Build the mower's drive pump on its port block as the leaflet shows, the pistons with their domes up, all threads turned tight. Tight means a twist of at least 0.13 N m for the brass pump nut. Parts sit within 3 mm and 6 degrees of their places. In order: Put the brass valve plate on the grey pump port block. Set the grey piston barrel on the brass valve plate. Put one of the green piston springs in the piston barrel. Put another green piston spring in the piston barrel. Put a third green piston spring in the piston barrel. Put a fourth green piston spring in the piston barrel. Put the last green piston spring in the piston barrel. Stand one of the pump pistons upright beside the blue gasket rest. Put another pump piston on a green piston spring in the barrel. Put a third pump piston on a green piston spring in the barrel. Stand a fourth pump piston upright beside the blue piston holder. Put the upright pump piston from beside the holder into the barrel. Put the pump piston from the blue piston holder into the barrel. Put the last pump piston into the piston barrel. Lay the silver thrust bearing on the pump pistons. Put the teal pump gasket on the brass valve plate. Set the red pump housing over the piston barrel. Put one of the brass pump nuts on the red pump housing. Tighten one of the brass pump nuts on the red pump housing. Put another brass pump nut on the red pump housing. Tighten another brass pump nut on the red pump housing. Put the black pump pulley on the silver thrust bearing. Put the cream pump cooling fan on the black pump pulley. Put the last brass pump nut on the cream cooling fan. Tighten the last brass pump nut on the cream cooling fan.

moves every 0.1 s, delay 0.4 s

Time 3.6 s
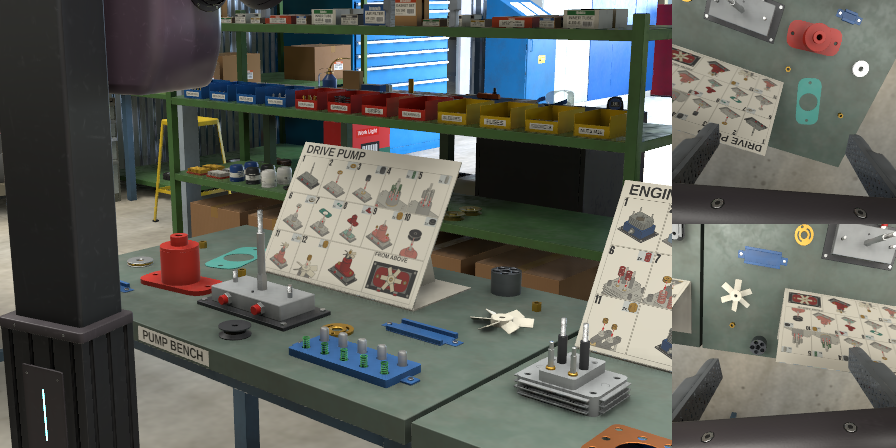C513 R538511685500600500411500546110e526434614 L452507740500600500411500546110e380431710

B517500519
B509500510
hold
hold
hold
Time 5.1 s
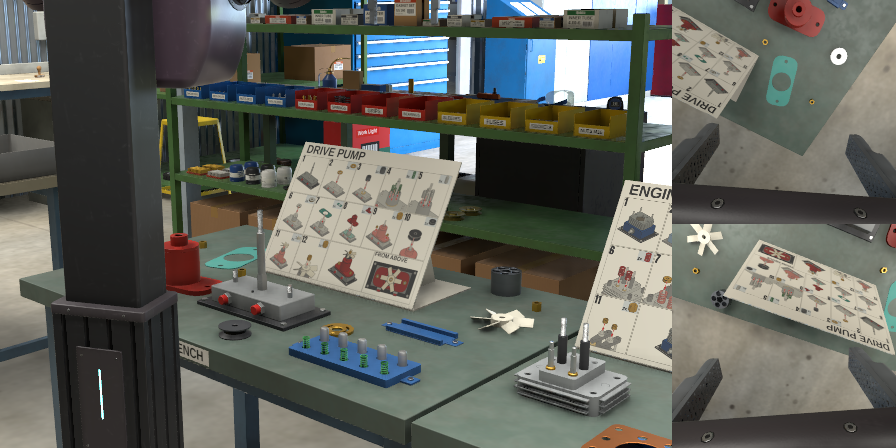C513 R535511719500600500405500532110e532434643 L441507761500600500405500533110e376431720

R533510478502510501500e507504482
R537513472501512501500e508507481
R536517469501513502500e507508482
R533521469500513502500e509510482
R529524468499512502500e508509485
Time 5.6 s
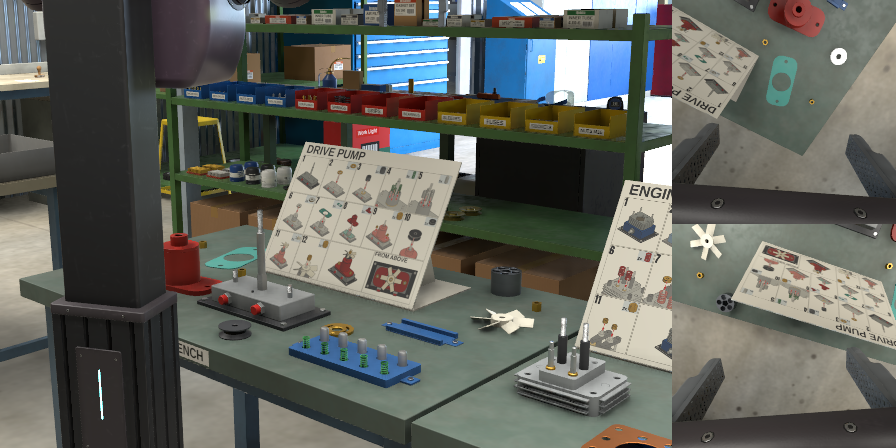C513 R543513715499600501408499540091e535435637 L441508761500600500405500533110e376431720

R524528468499511503500e508511486
R520531468499511504500
R515535467498510505500
R510537467498509505500
R504539468497508505500
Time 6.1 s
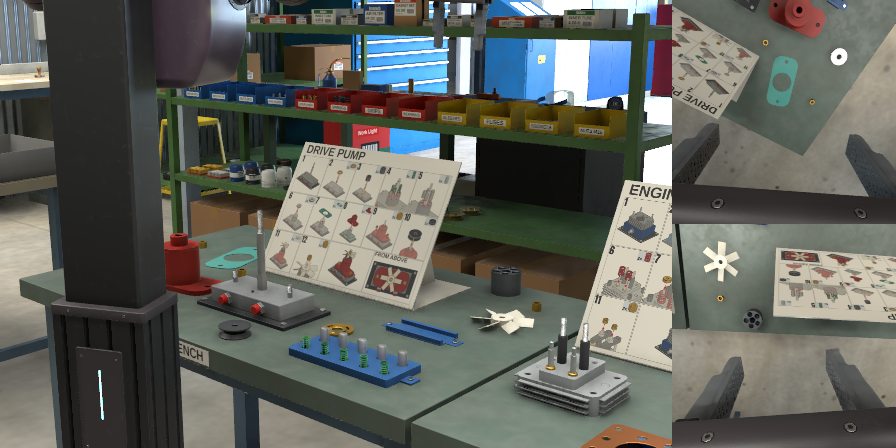C513 R562525698494600502420494560071e540441625 L441507761500600500405500533110e376431720

R499541470497507506500
R493542473496506506500e509520496
R488543475496505507500e508519499
R483543476496503507500
R480543478496502507500
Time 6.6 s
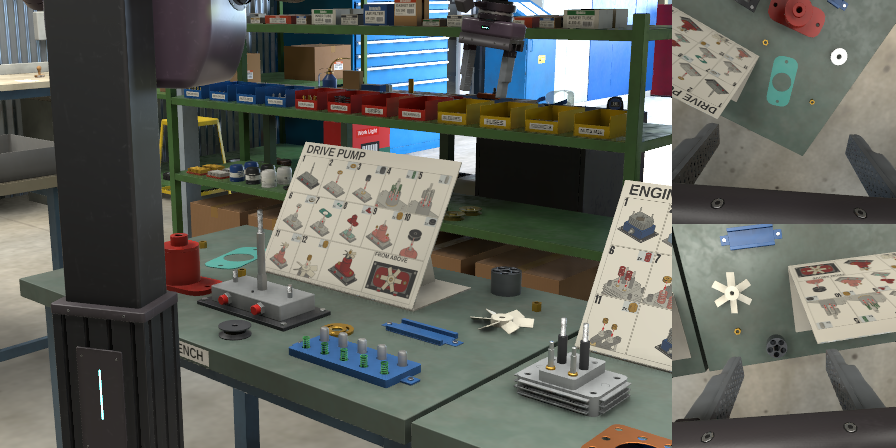C513 R568546680484599500433489574071e546454616 L441507761500600500405500533110e376431720

R476542481496501507500
R472541483496500507500
R468539484496499507500
R467537487496498507500
R468532489496497506500e503564488
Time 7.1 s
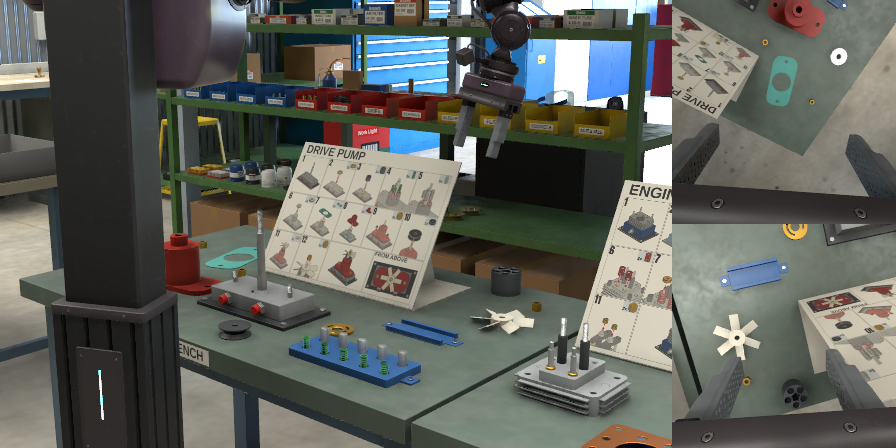C513 R560571668470595494440486579071e550466615 L441507761500600500405500532110e376432720

R471526489496497505500e496569484
R469524490497496505500e493557491
R463527488496494505500e493546500
R458528491496492506500e495537510
R456528493495491506500e495532515
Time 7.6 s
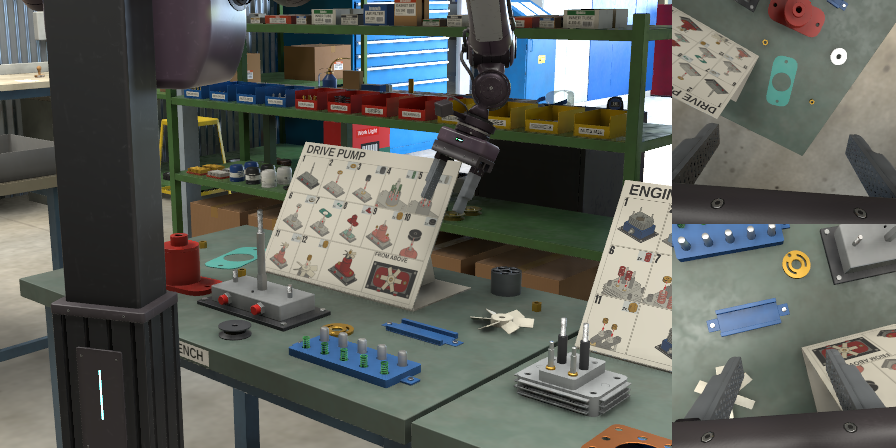C513 R544591662458590486440484578071e552492612 L441507761500600500405500533110e376431720

R455527492495490505500e495529518
R455525490496488505500e495526519
R455523489496486505500e494525522
R454522487496484504500e493525527
R456520486496481502500e491525531
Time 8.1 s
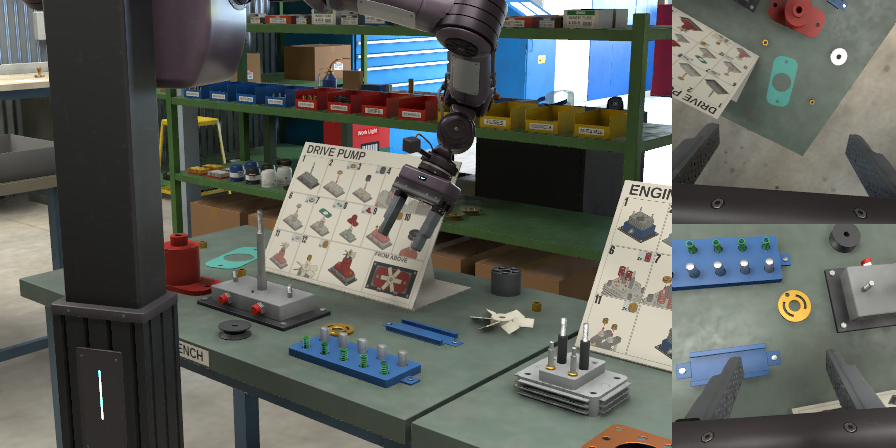C513 R523607657451583472431483571071e549511616 L441507761500600500405500533110e376431720

R461518485496478501500e489524533 L498500499
R467517485497477500500e486523535
R476515486498476499500e487517535
R486512487499476497500e488511536
R496509490499477496500e489506536
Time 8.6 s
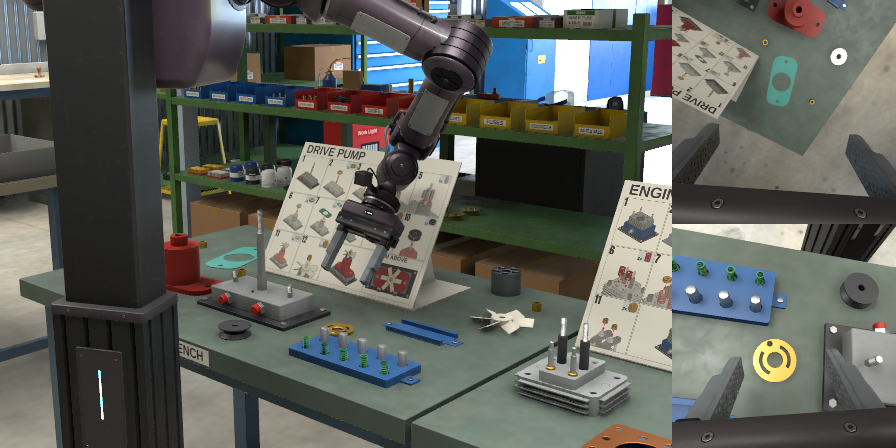C513 R499620651457576452414482548071e545525631 L441507761500600500405500533110e376432720

R503508493500478495500e489503534
R509507496501479495500e490500532
R514505499501480494500e490498531
R517503502501481493500e490496529
R517502503501484494500e491496524
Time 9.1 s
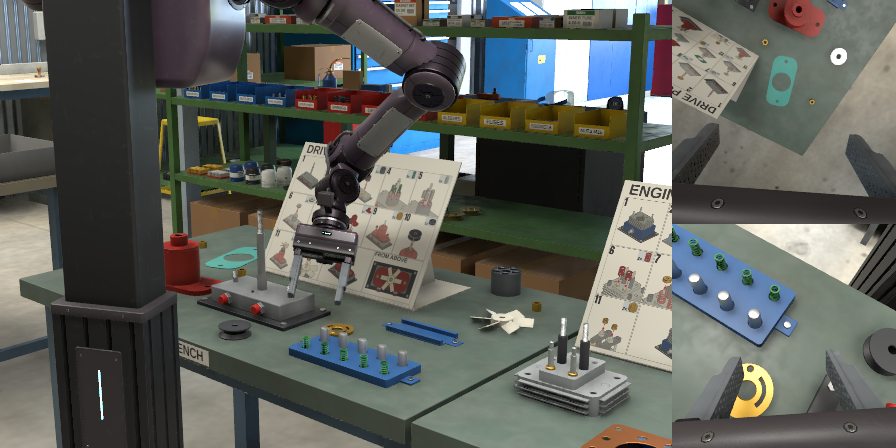C513 R491627645486576436401487506071e539530650 L441507761500600500405500533110e376431720

R513501502501488495500e493497517
R508500501501493497500e496498510
R503500500
hold
hold
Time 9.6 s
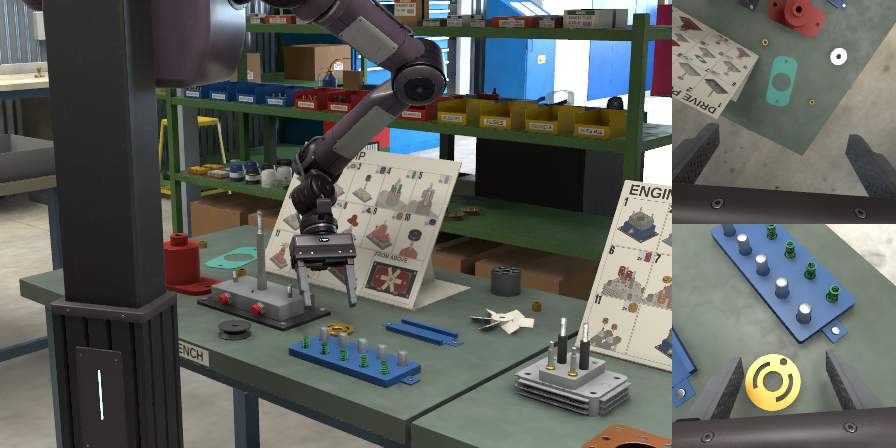C513 R499630646517576438404498472071e535529663 L441507761500600500405500533110e376431720

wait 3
R498499499
R497499498
hold
hold
R500503500
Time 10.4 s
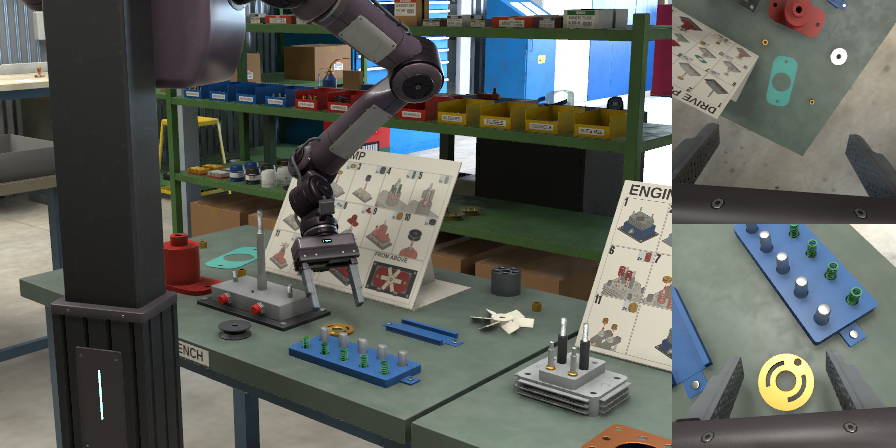C513 R501630646520577439405500468071e534529664 L441507761500600500405500533110e376431720

R500507500e495500508
R500514501e491500513
R500518502501499500500e488503514
R500517501e489504511
R500514500e491504508
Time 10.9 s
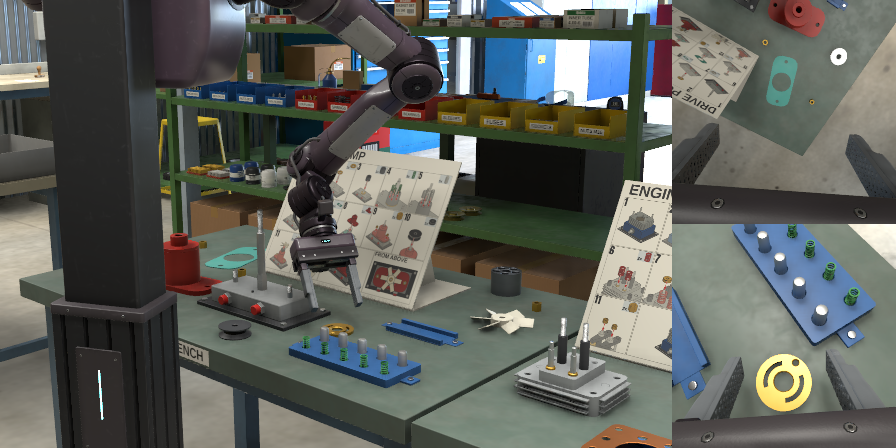C513 R500631645520576439405500468071e534529665 L441507761500600500405500533110e376431720

R500509500
R499504500
R499501499
hold
hold
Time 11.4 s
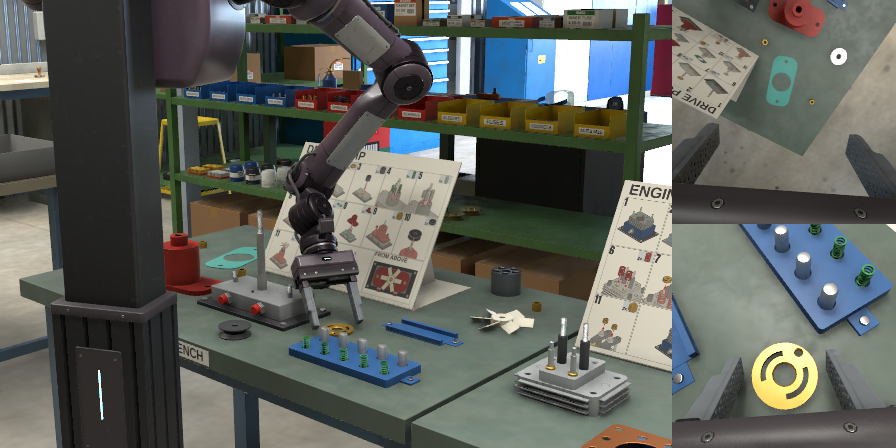C513 R501640646521577439406500467071e529530670 L441507761500600500405500533110e376431720

R500499499500500499482
hold
R499499500500500500500
hold
hold
R500500499
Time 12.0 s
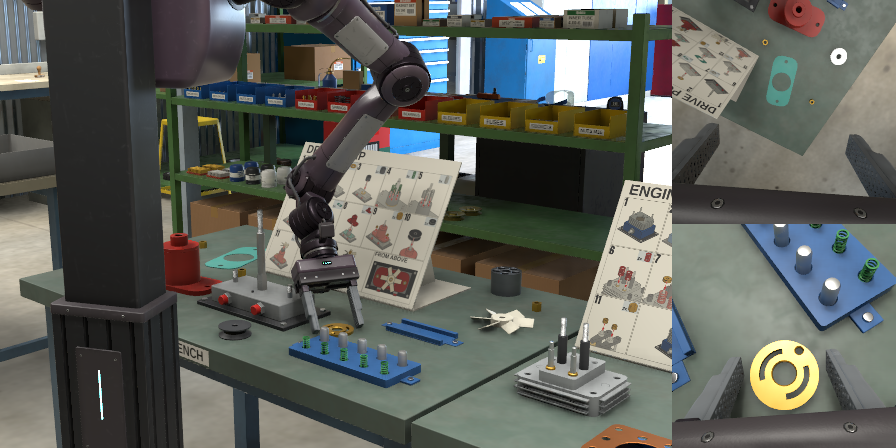C513 R501640646522577440406501467071e529531670 L441507761500600500405500533110e376431720

hold
hold
R499496499
R498490500500501500500
R495480503500502500500e507488505
R491470506500504500500e508480511
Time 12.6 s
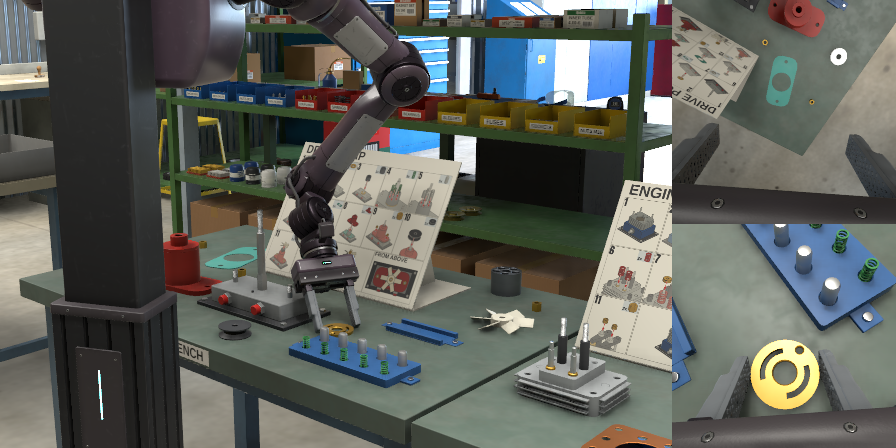C513 R501640646521577440406500467059e529531670 L441507761500600500405500533110e376431720

R487461510500506500500e507474515
R483457513499507500500e505468520
R480457514499508500500e502468521
R479457515500509499500e499466521
R478457517500509500500e497462521
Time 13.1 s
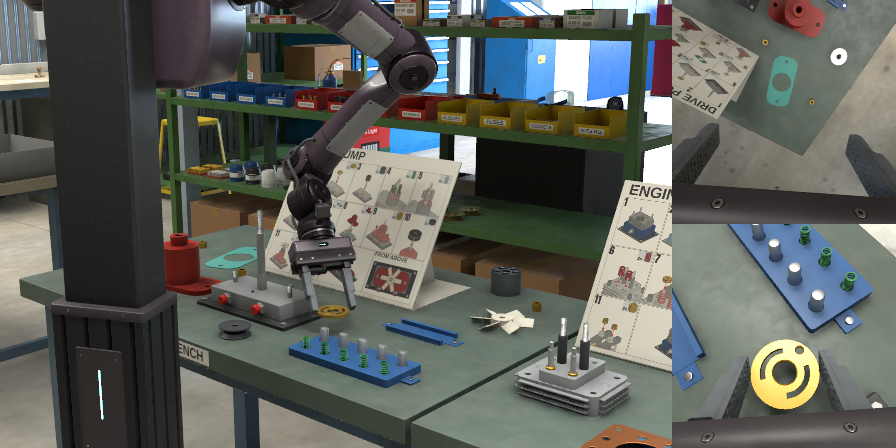C513 R498627649518577439404500473059e533522673 L441507761500600500405500533110e376431720

R477458518499508500500e494464520
R475460519499508500500e493470516
R474463520500508500500e494474512
R472466523500509500500e490474514
R470471524500509500500e487480515
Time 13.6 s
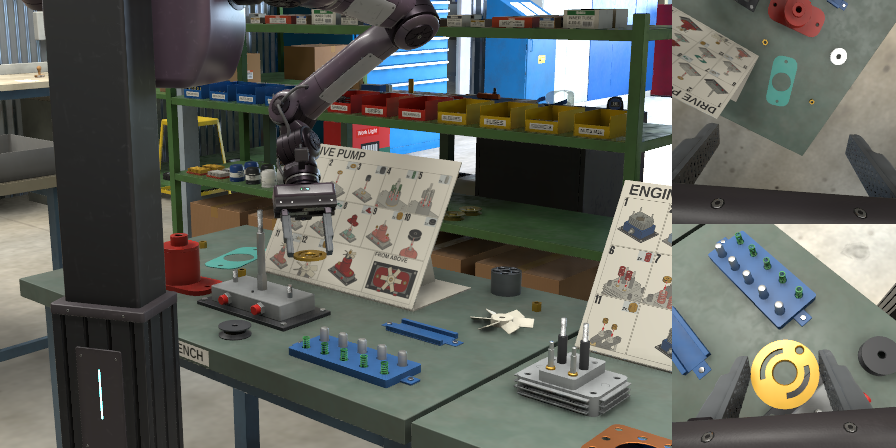C513 R486604659508577437401501488059e533503684 L441507761500600500405500533110e376431720

R469481525500508500500e485490513
R471491524500507500500
R478499517500505501500
R487504510500503501500
R494504504500502500500
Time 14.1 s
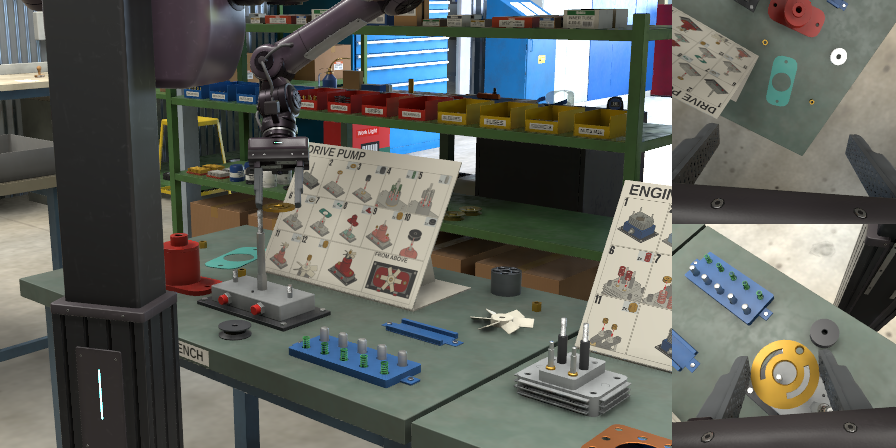C513 R471588672498577436400501504059e527491691 L441507761500600500405500533110e376431720

hold
hold
hold
hold
hold
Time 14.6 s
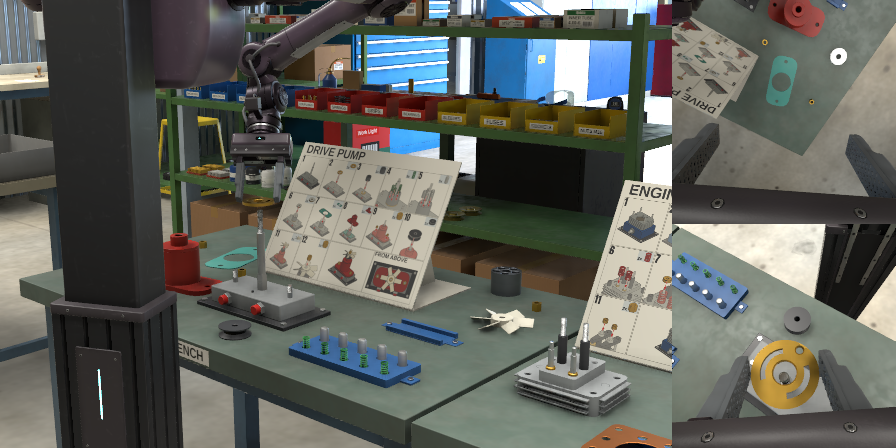C513 R465588678494577436400501510059e523493694 L441507761500600500405500533110e376432720

hold
R501499499
hold
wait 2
R500502500
R500507500
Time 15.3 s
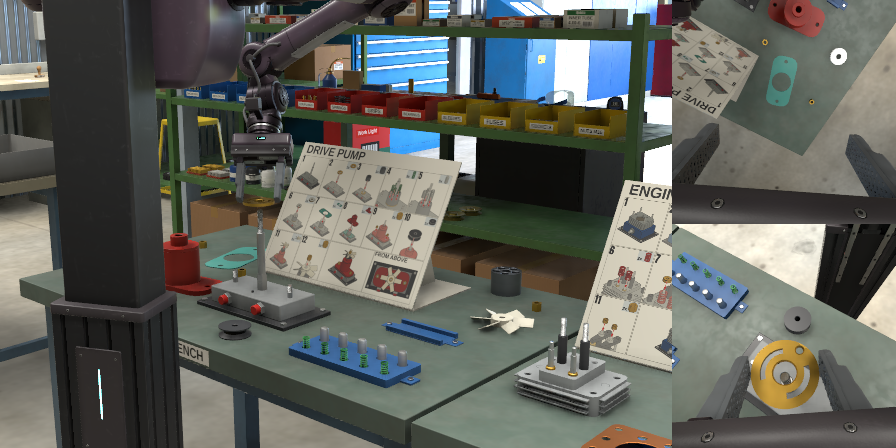C513 R465588678494577436400501510059e523493694 L441507761500600500405500533110e376432720

R500516499
R500524499
R500531500
R500536499
R500538499e485519504
R500537499
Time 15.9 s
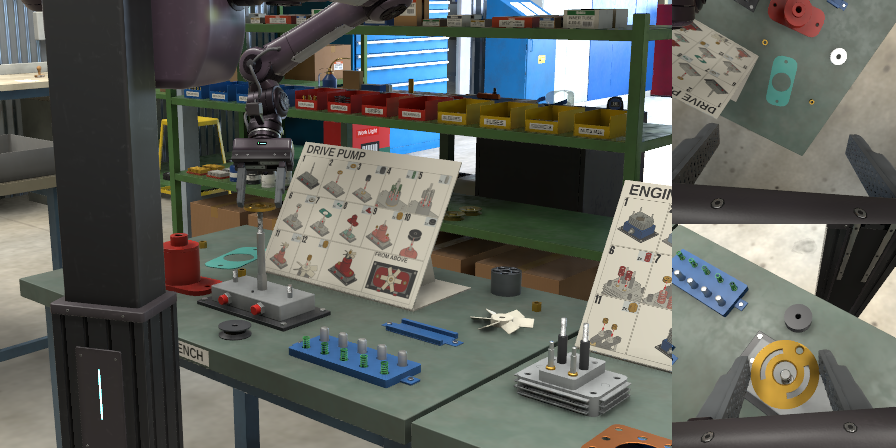C513 R465594678494577436400501510059e522497694 L441507761500600500405500533110e376432720

R499534500501499500500
R499531499e489526496
R500523499e493522495
R501516498
R500514499
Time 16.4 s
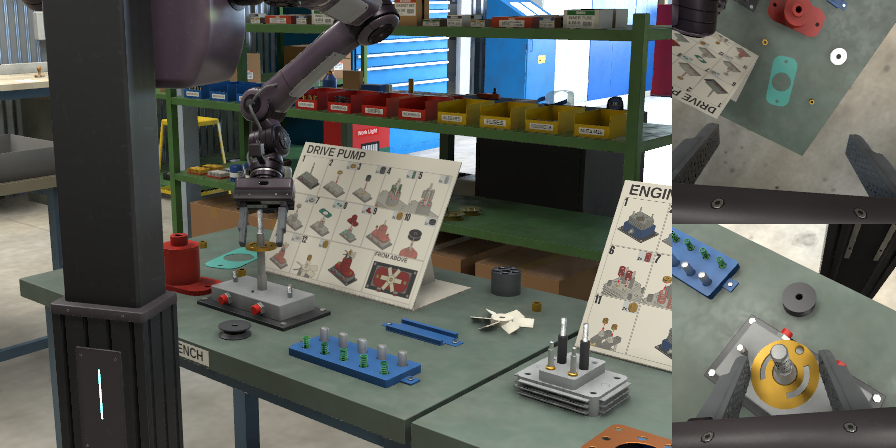C513 R465614678494577436400501510059e514509696 L441507761500600500405500533110e376431720

R499515499
R499514500
R500511499
R500507499e497509496
R500503499e500509495
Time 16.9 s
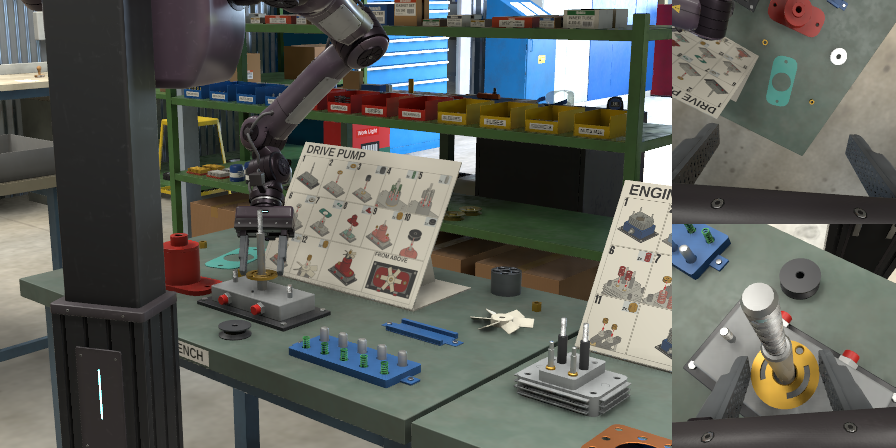C513 R465625678495577436400501509059e510518694 L441507761500600500405500533110e376431720

R500501499e499504498
hold
hold
hold
R500500499500500500513
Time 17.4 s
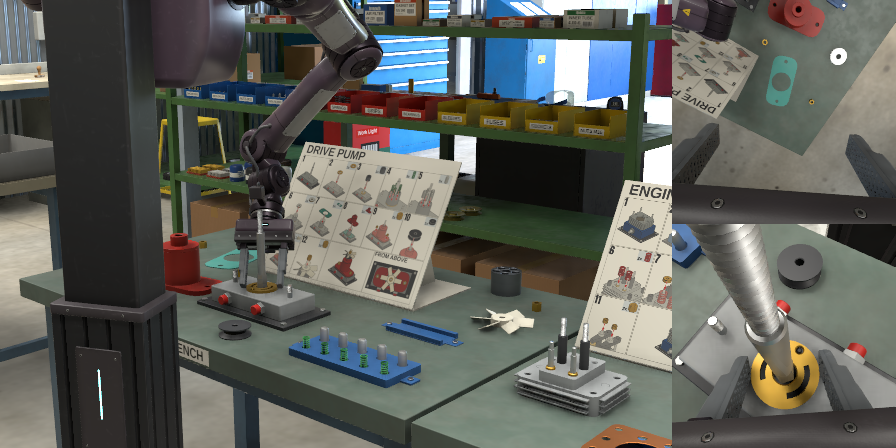C513 R465630678495577436400501509059e509522693 L441507761500600500405500533110e376431720

hold
hold
hold
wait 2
R500498499
R500494501
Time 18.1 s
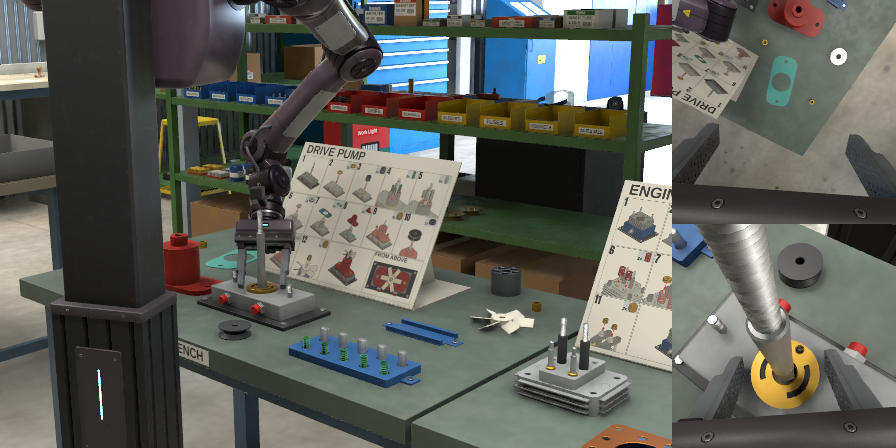C513 R465630678495577436400500509072e509522693 L441507761500600500405500533110e376431720

R500488507
R501482515
R503478522501499500500
R506477526503497500500
R511479524507493500500
R518482519511488500500
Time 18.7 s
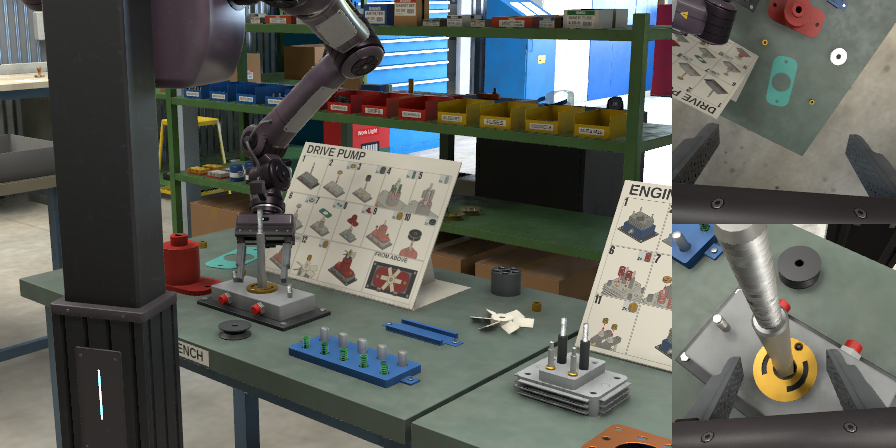C513 R466626682495577436400500509072e510519694 L441507761500600500405500533110e376431720

R523484512514485500500
R526485504515483501500e525470495
R527486497516482503500
R526487491516482504500
R525487487515482505500e539480473
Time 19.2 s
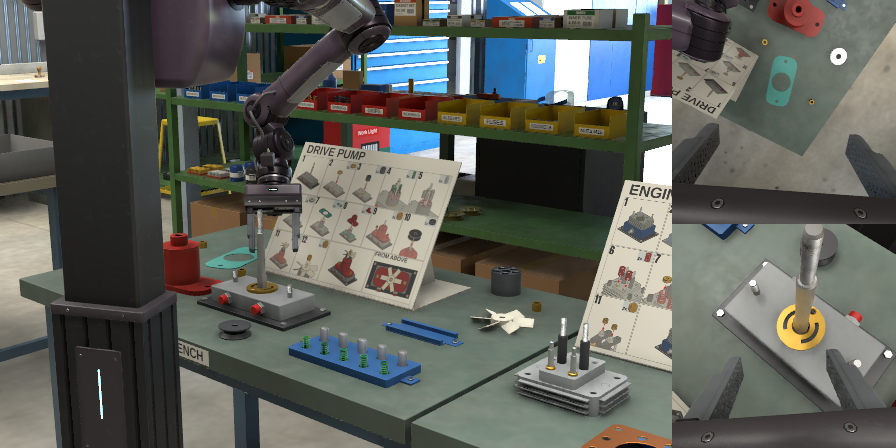C513 R473615694504586449400500492072e516507696 L441508761500600500405500533110e376431720

R525488484515481506500e544489461
R524489484515481507500e547498447
R522491485514482508500e548503433
R519492487512485508500e535500435
R514495491508490505500e522499451
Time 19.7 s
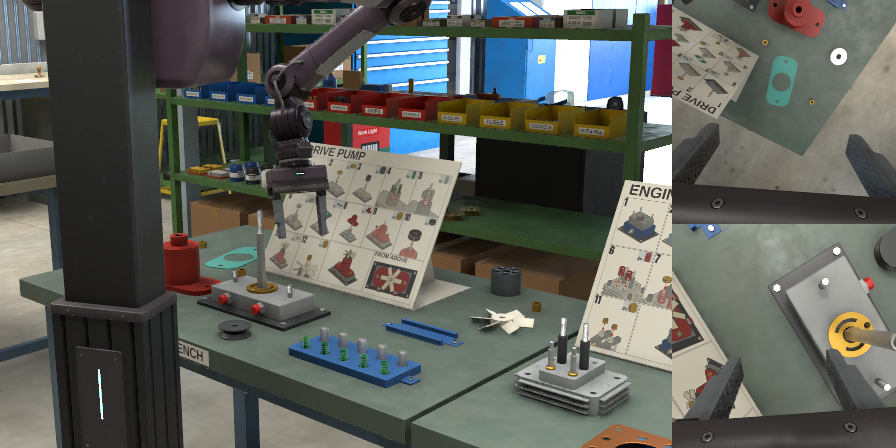C513 R488608689509598480409500458072e536495682 L441507761500600500405500533110e376431720

R507496496504495502500e510500473
R501498499501498501500
hold
hold
hold
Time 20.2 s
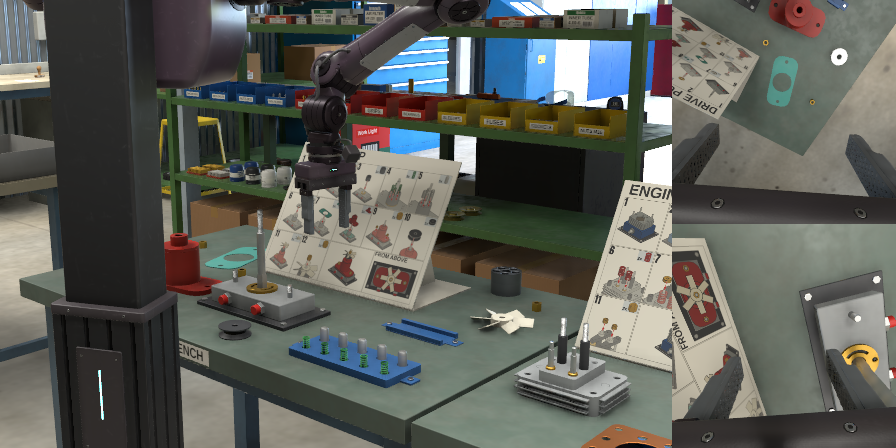C513 R497604683500600500421500438072e552495654 L441507760500600500405500533110e376431720

hold
hold
R499499497
hold
hold
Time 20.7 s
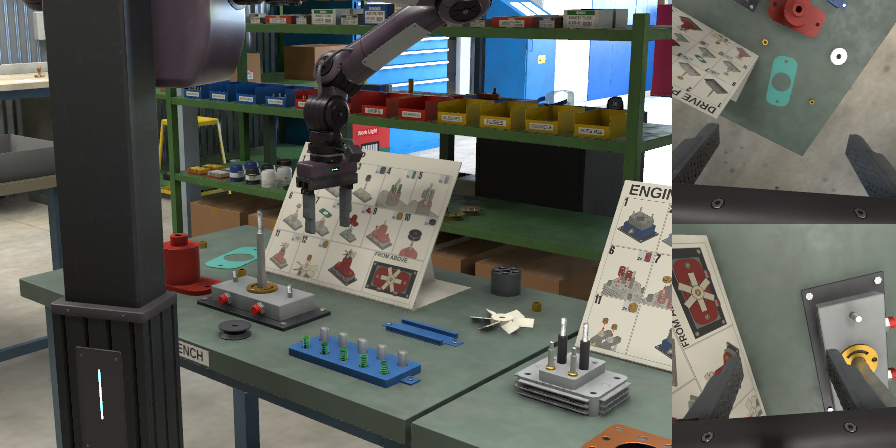C513 R497604684500600500422500438072e552495653 L441507761500600500405500533110e376431720

hold
hold
B500500499
B500500492
B500500478
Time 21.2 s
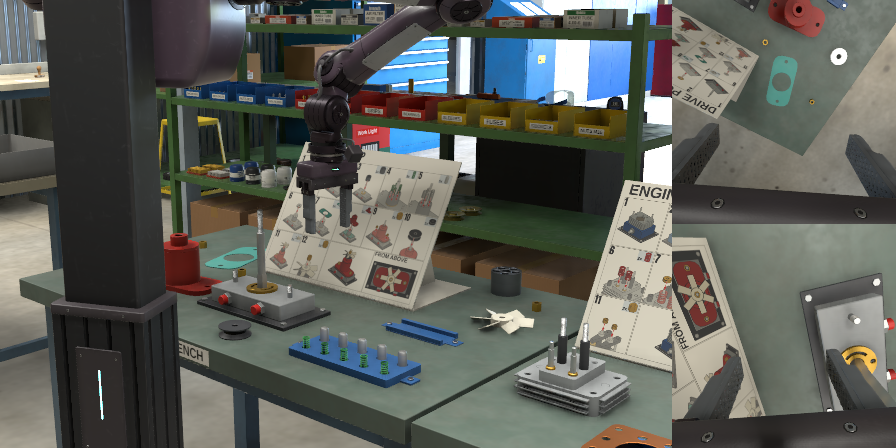C513 R497604683500600500422500438072e552495653 L441507761500600500405500533110e376431720

B500500461
R500500499 B500500448
B499500439
B499500433
B499500431
B500500434
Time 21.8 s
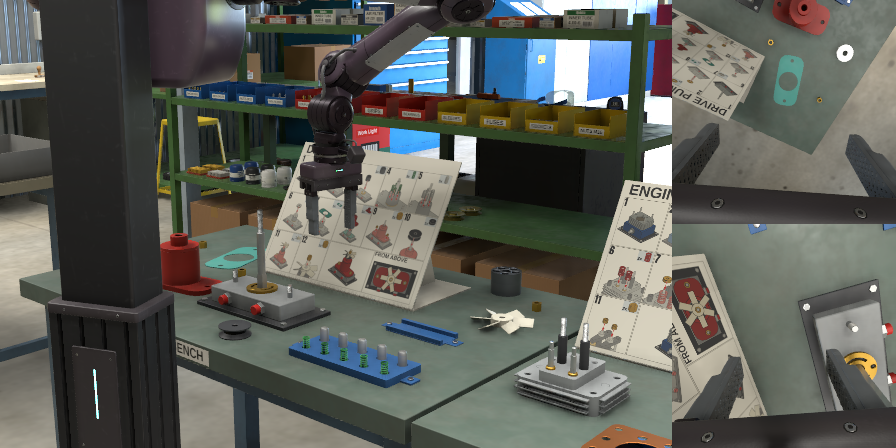C513 R500604677500600500417500445072e553495639 L451507759500600500409500540110e385431724

B500500441
B500500451
B499500464
B499500480
hold
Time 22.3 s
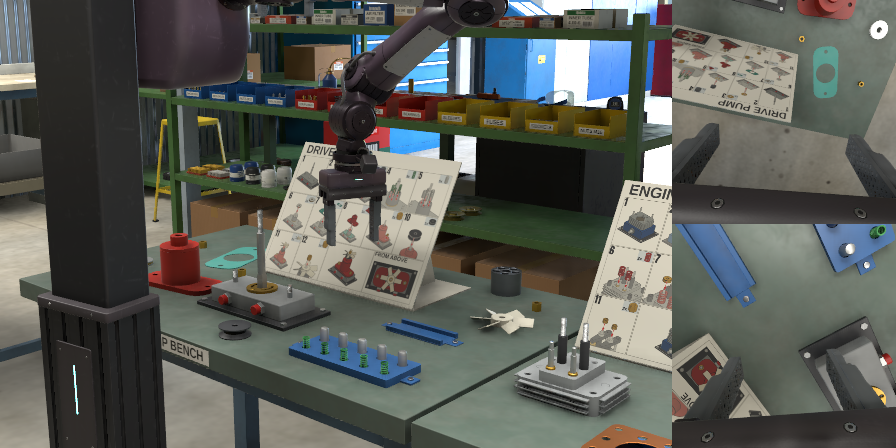C513 R509604655500600500406500467072e550495606 L482507747500600500421500562110e409431730

hold
hold
hold
hold
hold
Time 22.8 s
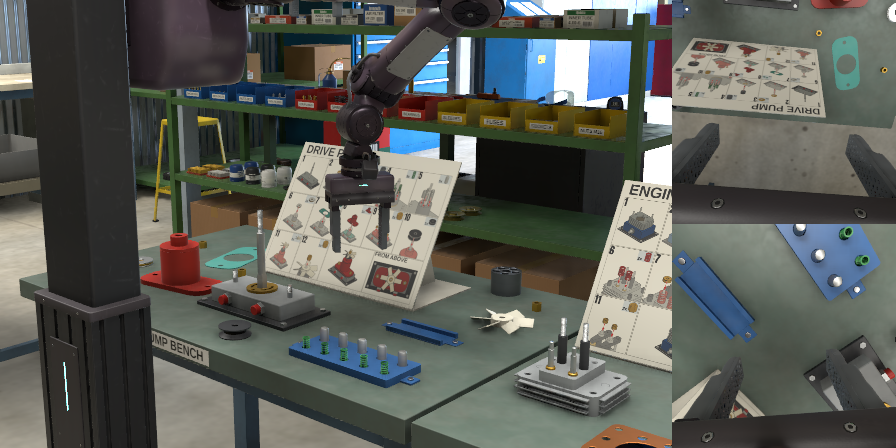C513 R510604647500600500403500476072e548495597 L492507740500600500428500569110e415431730

hold
hold
hold
R504499500499496499506
R512499500498491499500
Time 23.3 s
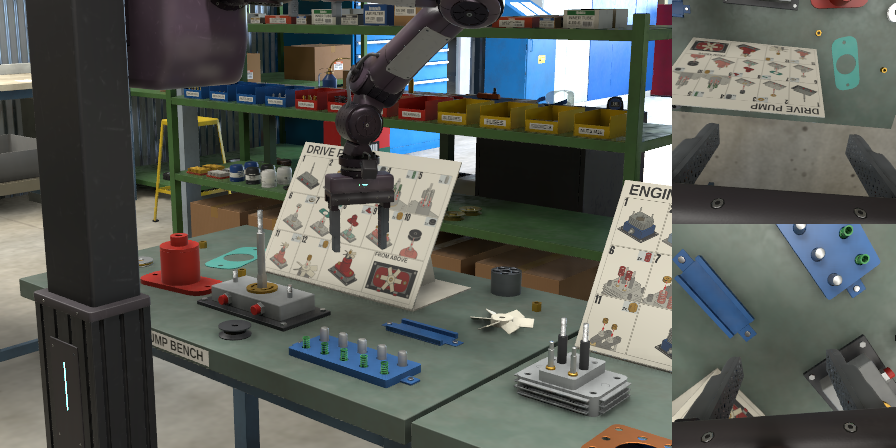C513 R510604647500600500403500476072e548495596 L492507741500600500427500569110e415431730

R523501501496483499500
R533502503494476497500
R539503507494471496500e501501511
R540504511494470495500
R539506514494469494500
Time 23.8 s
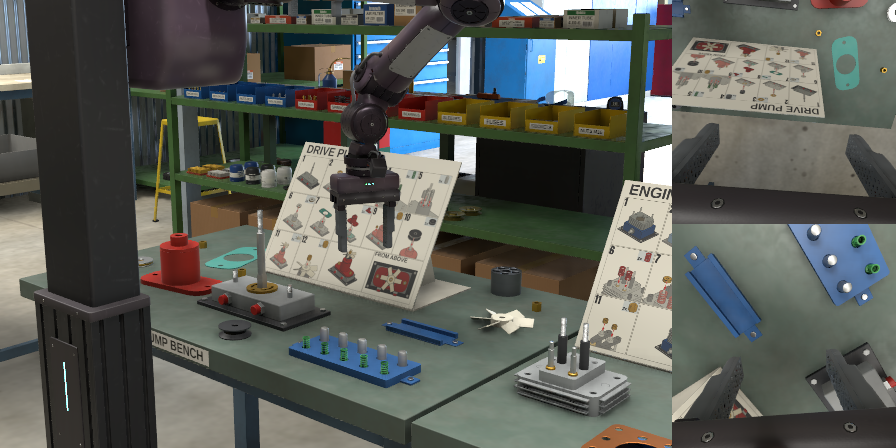C513 R516604647501600497407500462078e548494597 L491507741500600500427500569110e415431730

R539506518495469494500
R538507520496469493500
R537508521497469492500e499505517
R536508523498469492500e499507512
R535508524499469492500e498509509
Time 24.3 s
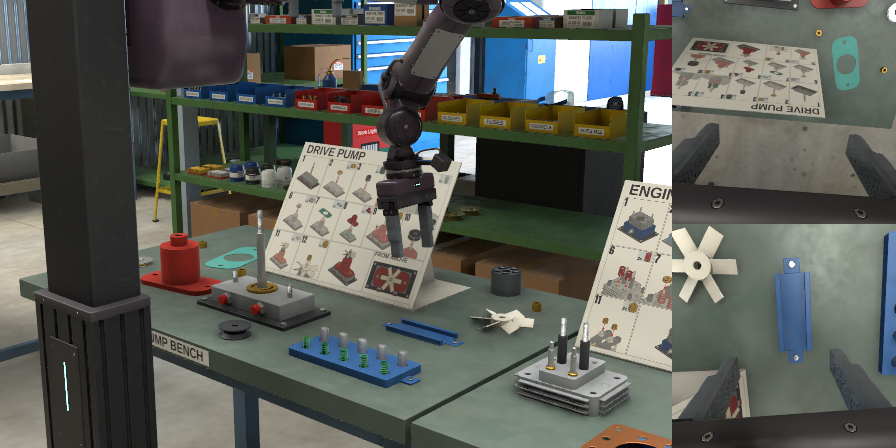C513 R538608654514598490443500418078e549493606 L492507741500600500427500569110e415431730

R535509526499469492500e499507508
R533509528500469492500e498509507
R531510530502469492500e498510504
R530510531503469492500e498512500
R528510532504469492500e498511501
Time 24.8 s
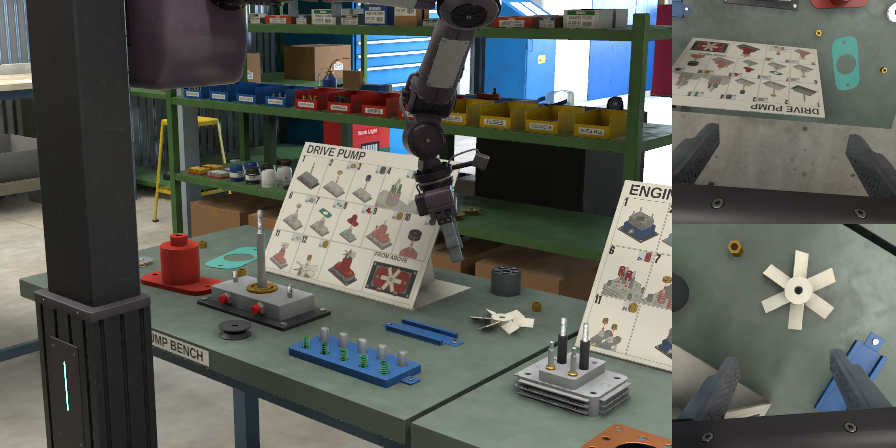C513 R559613666532595499498500400078e548496612 L491507741500600500427500569110e415431730

R527510533505469493500e497513504
R524511535505469494500e496515509
R520512536506469494500e494519511
R515511536506471495500e492520515
R511510533506474496500e490521517
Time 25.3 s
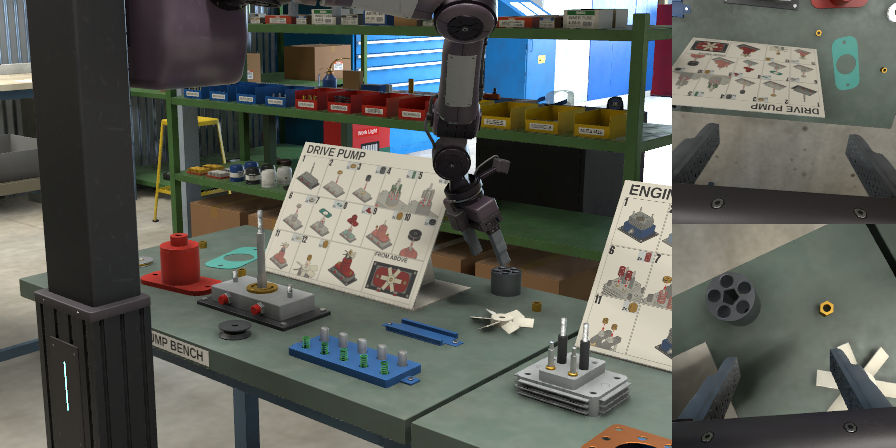C513 R577619684538589524554500416078e547502613 L491507741500600500427500569110e415431730

R505507525505481497500e491519515
R501504514504488498500e493514510
R498500507502494500500e496508506
R498499501e497504503
Re498503504
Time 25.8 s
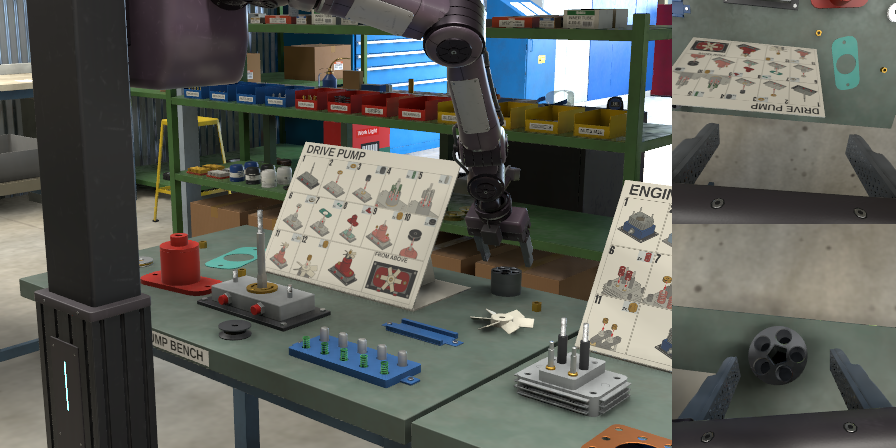C513 R586626701528583548587499451078e544512620 L492508741500600500427500569110e415431730

hold
R497500500
R498503500
R498506500
R498511500
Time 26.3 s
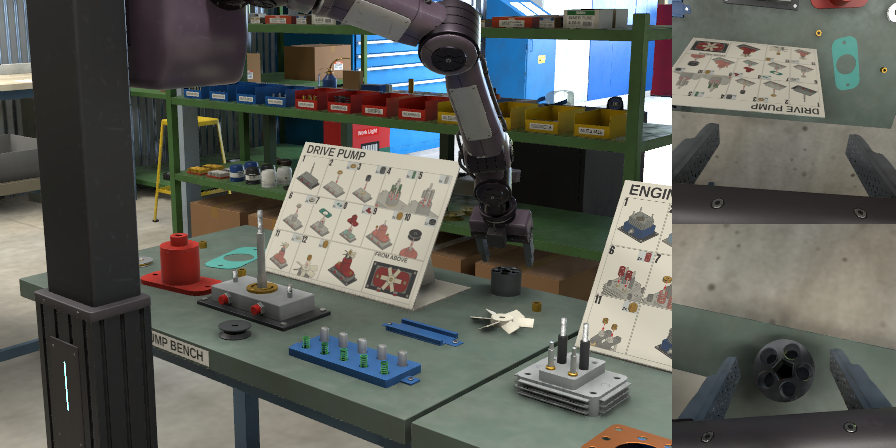C513 R586626703525582551590500456078e543513621 L491507741500600500427500569110e415431730

R498516500
R499515500
R498512500
R498507500
R498503499
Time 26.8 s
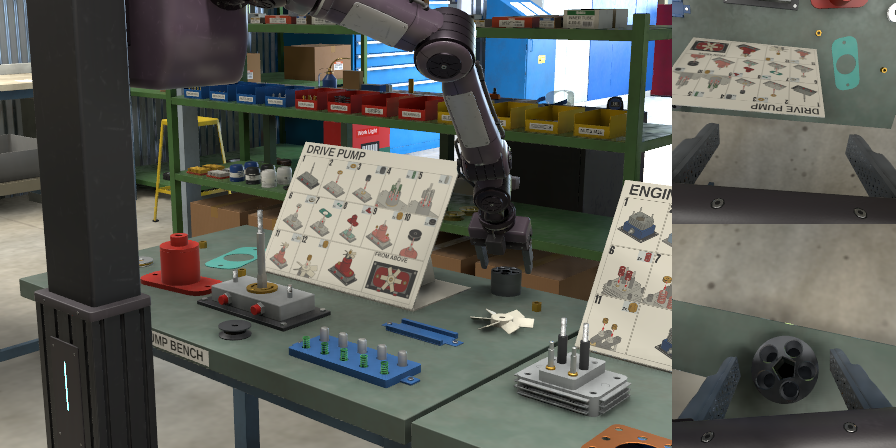C513 R586632703525582551590500456078e540518624 L492507741500600500427500569110e415431730

hold
R499499499
R499499500500500499469
hold
hold
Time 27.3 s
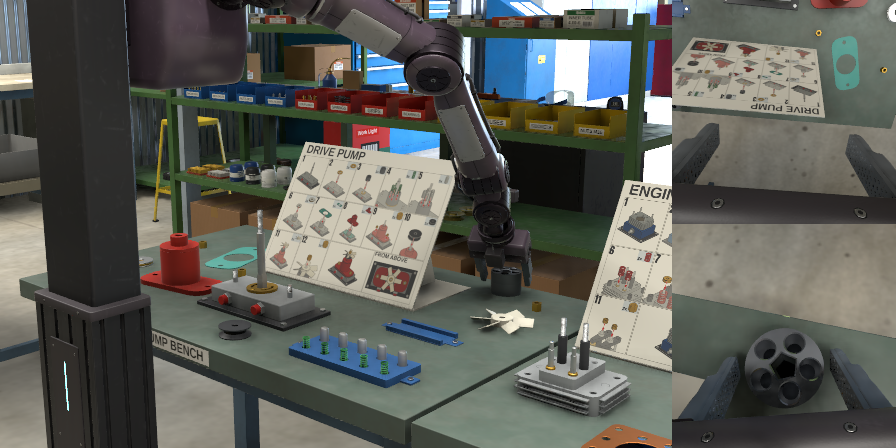C513 R585636703525582551590500456078e538522626 L491507741500600500427500569110e415431730

hold
hold
hold
hold
hold
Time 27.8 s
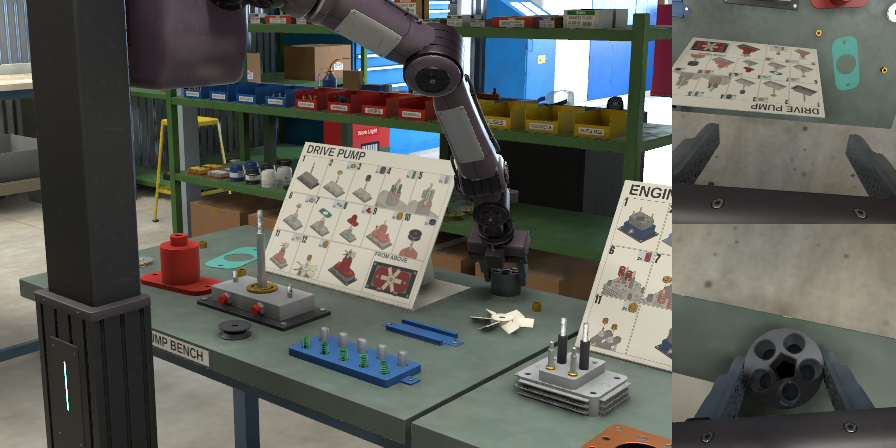C513 R586636703525582551590500456059e538522626 L492507741500600500427500569110e415431730

hold
hold
R498497500
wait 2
R499493499
R499488496500499500500
R501481487501497500500
R499478476501494500500
R493473466501491499500
R482471462500489500500e514474457
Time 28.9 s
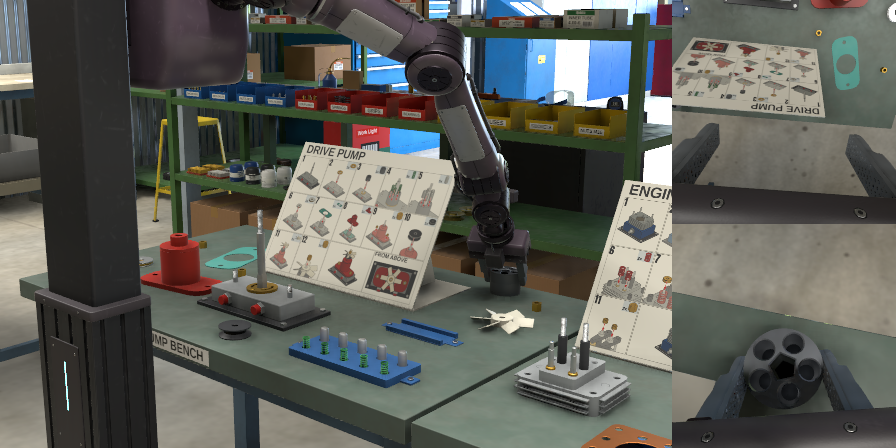C513 R586635703525582551590500457059e539520625 L492507741500600500427500569110e415431730

R471470465500489500500
R462469473501489500500e504479458
R457470479501488500500e499484459
R455469483500488500500
R453470485500488500500
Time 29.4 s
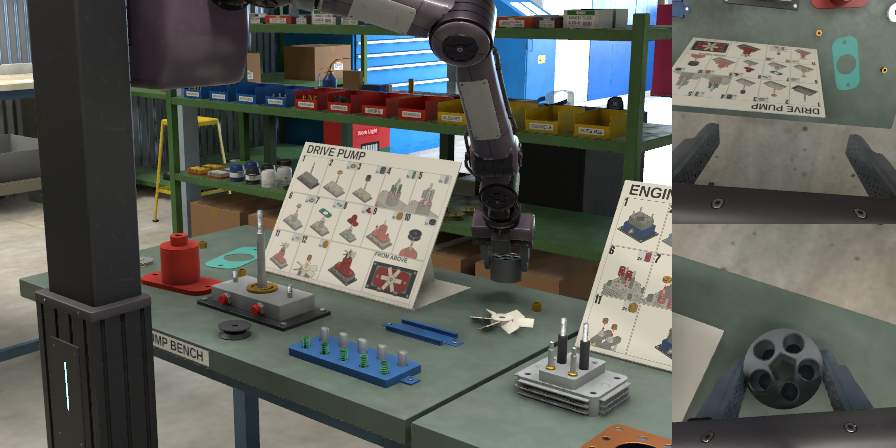C513 R579622686516582554596500472059e547506603 L492507740500600500427500569110e415431731

R452470486501488500500
R451472487501488500500
R449473489500488500500
R449473490500488500500
R448473492501488501500
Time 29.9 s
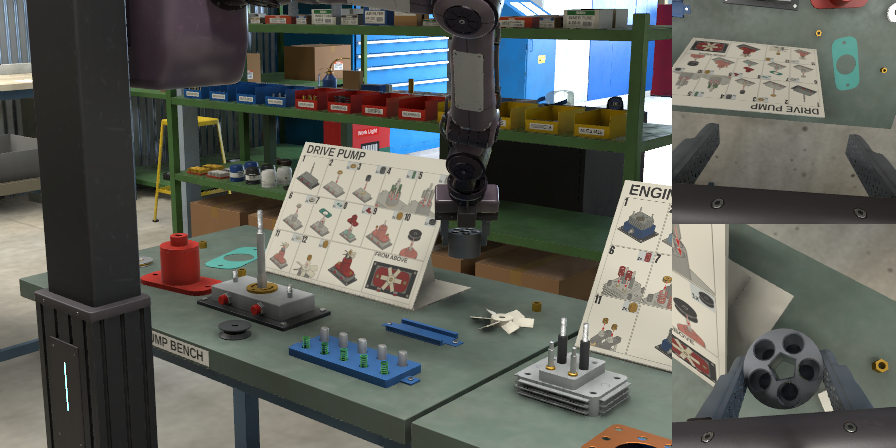C513 R555607676504582557600499493059e544496582 L491507741500600500427500569110e415431731

R447474494501488501500
R447475495500488500500
R447477495500488500500
R447478496500488500500
R446479497500488500500
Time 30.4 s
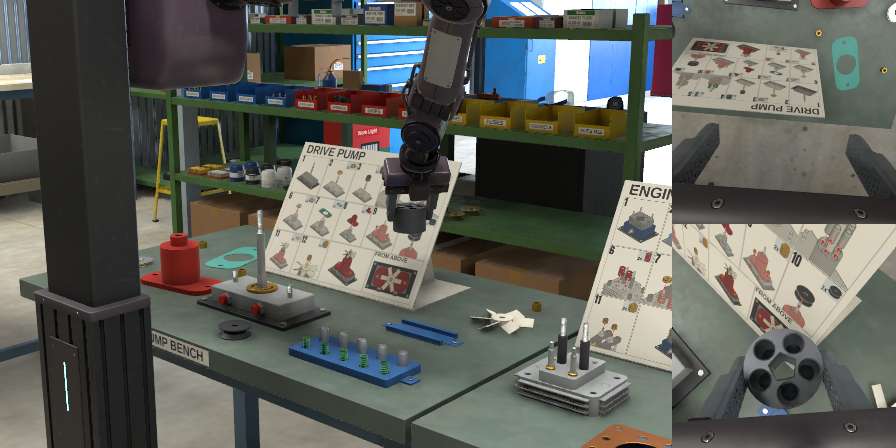C513 R528593671491582557599500515059e539492570 L492507741500600500427500569110e415431731

R446480499501489500500
R445483501501489501500
R444485503500488501500
R445489508500488500500
R447495512500488500500
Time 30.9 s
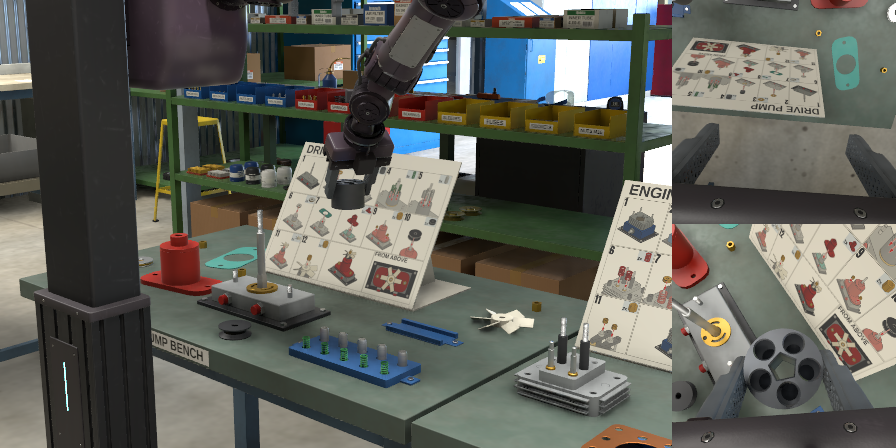C513 R500582670480582553593499537059e538492569 L492507741500600500427500569110e415431730

R453505516500489501500e514513563
R462511520501490501500
R474512517501492500500
R486509511500495500500
R495504504
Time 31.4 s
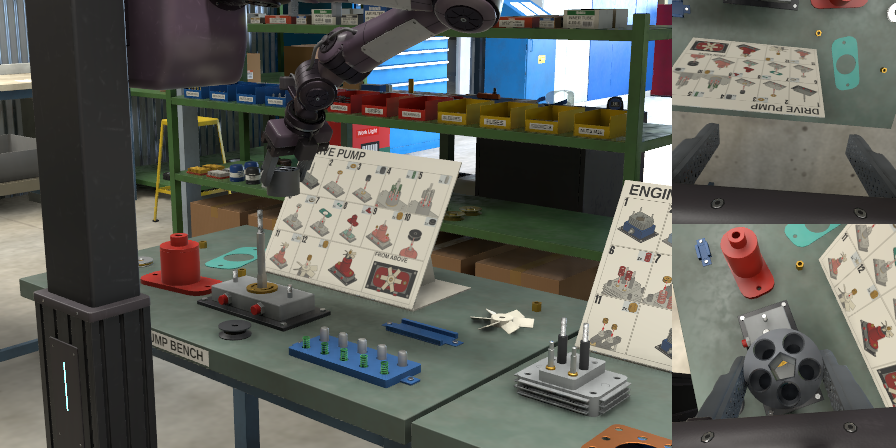C513 R471580675468582547583500556059e547498594 L492507741500600500427500569110e415431730

hold
hold
hold
hold
hold
